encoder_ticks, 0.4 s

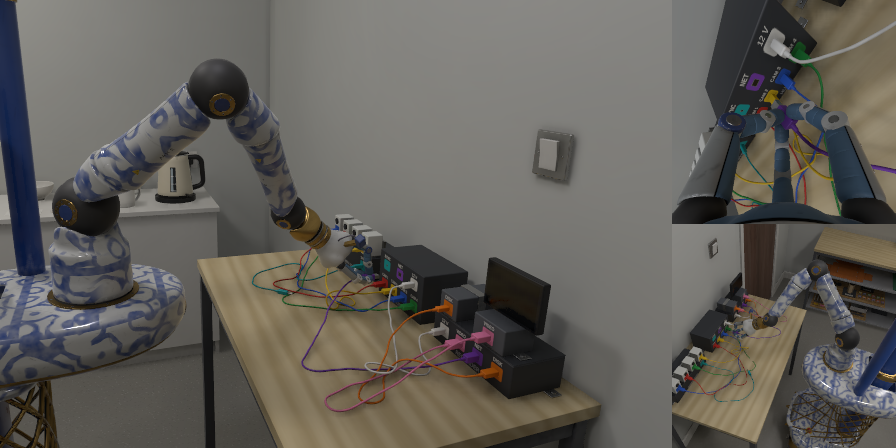R joints 39 45 44 122 28 -34 129, 632 -11 100, 76 1 -65, -64 -2 -76, 8, tips 0 -8 143, 13 4 145, -13 4 145. Torso joints 513. Base. Camera 99 -1050 547, 38 88 -27, 92 -39 4
2492,2563,2551,3441,2367,1667,3513,8,0,-8,143,13,4,145,-13,4,145,513,0,0,2048

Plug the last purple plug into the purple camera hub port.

2415,2597,2509,3347,2415,1673,3496,0,0,-4,141,-10,-1,132,9,-1,132,513,0,0,2048
